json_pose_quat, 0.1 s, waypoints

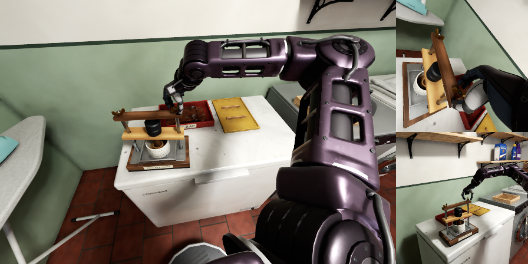R 504 -177 267, 0 0 -100, 97 24 0, 35, tips 12 15 104, 21 63 105, 6 63 105, -9 35 51, -19 34 47. Base. Head -30 46. Camera 120 -43 570, 59 -35 -73, -50 -86 0
{"arm": {"position": [0.504, -0.177, 0.267], "rotation": [0.001, 0.617, 0.787, 0.000], "gripper": 0.035, "thumb": [0.012, 0.015, 0.104], "index": [0.021, 0.063, 0.105], "middle": [0.006, 0.063, 0.105], "ring": [-0.009, 0.035, 0.051], "little": [-0.019, 0.034, 0.047]}, "base": [0.000, 0.000, 0.000], "head": [-0.528, 0.811]}

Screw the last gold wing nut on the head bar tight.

{"arm": {"rotation": [0.002, 0.612, 0.791, 0.000], "gripper": 0.036, "thumb": [0.012, 0.013, 0.104], "index": [0.020, 0.065, 0.105], "middle": [0.005, 0.065, 0.105], "ring": [-0.009, 0.035, 0.053], "little": [-0.019, 0.034, 0.046]}, "base": [-0.001, 0.000, 0.000], "head": [-0.512, 0.816]}
